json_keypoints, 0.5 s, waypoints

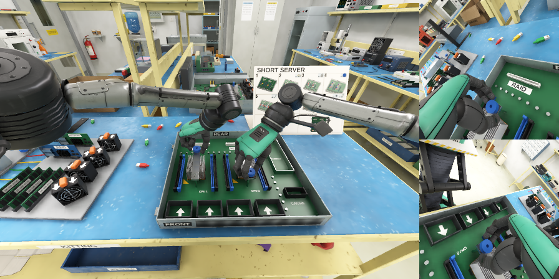R 461 -116 82, 0 1 -100, -51 86 1, 29, tips 15 25 124, 24 69 126, 6 68 125, -10 40 66, -22 39 60. L 560 45 84, 0 0 -100, -49 -87 0, 28, tips 15 -25 125, 24 -68 125, 7 -68 126, -10 -40 66, -22 -39 60. Base. Camera 159 0 433, 79 0 -61, 0 -100 0
{"right": {"points": [461.5, -117.5, 202.4, 474.0, -137.4, 82.2, 448.9, -95.4, 82.6], "thumb": [14.9, 24.6, 124.2], "index": [24.0, 68.6, 125.7], "middle": [6.0, 68.4, 125.1], "ring": [-9.8, 40.3, 66.1], "little": [-21.6, 39.1, 59.6]}, "left": {"points": [560.0, 44.3, 204.4, 548.3, 23.7, 84.3, 571.7, 65.7, 84.4], "thumb": [15.3, -25.4, 124.7], "index": [23.8, -68.4, 125.4], "middle": [6.8, -68.4, 125.6], "ring": [-10.2, -40.1, 65.8], "little": [-21.6, -38.6, 59.8]}, "base": [0.0, 0.0, 0.000]}

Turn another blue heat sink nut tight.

{"right": {"points": [459.8, -116.0, 203.5, 459.7, -127.9, 83.3, 460.0, -102.0, 83.6], "thumb": [16.0, 38.1, 121.5], "index": [23.2, 58.4, 123.9], "middle": [6.0, 60.0, 123.2], "ring": [-9.8, 40.3, 63.1], "little": [-20.6, 39.1, 57.6]}, "left": {"points": [559.6, 44.5, 203.5, 548.9, 39.0, 83.4, 570.5, 51.1, 83.5], "thumb": [16.0, -43.9, 120.1], "index": [22.9, -59.0, 123.5], "middle": [5.8, -57.6, 123.0], "ring": [-10.2, -40.1, 62.8], "little": [-20.6, -38.6, 56.8]}, "base": [0.0, -0.4, 0.000]}
